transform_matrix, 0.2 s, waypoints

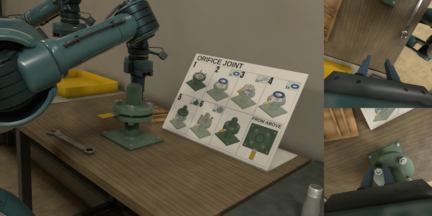R 439 136 133, 1 -1 -100, 17 -98 1, 26. L 256 332 222, 0 0 -100, -88 -48 0, 40. Base. Camera 53 -893 412, 41 87 -28, 91 -40 8
right matrix: 0.985 0.173 0.012 0.439 0.173 -0.985 -0.008 0.136 0.010 0.010 -1.000 0.133; gripper: 0.026
left matrix: 0.477 -0.879 0.003 0.256 -0.879 -0.477 -0.003 0.332 0.004 -0.002 -1.000 0.222; gripper: 0.040
base: 0.000 0.000 0.000

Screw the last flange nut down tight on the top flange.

right matrix: 0.825 0.565 0.013 0.438 0.565 -0.825 -0.012 0.138 0.003 0.017 -1.000 0.132; gripper: 0.029
left matrix: 0.477 -0.879 0.003 0.256 -0.879 -0.477 -0.003 0.333 0.004 -0.001 -1.000 0.222; gripper: 0.041
